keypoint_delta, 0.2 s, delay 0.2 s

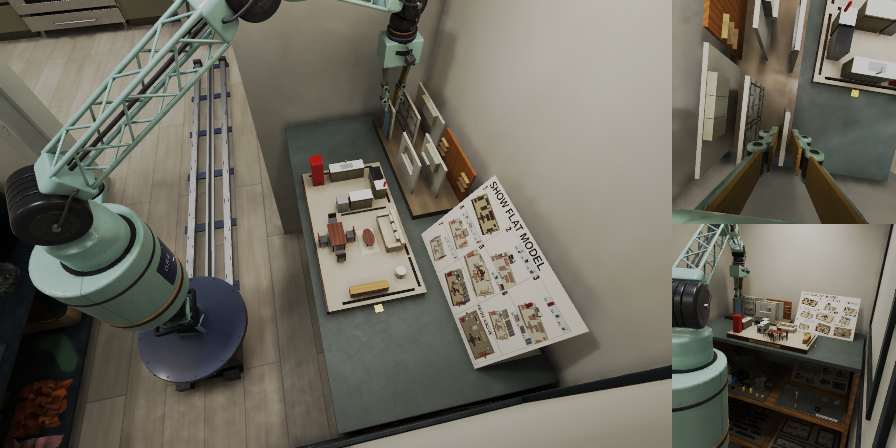R 189 773 1007, 0 100 0, -98 0 -22, 23. Base. Camera 949, -1 84 54, 100 1 0

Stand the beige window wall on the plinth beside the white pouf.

R499514500501500500501501500 B500500500
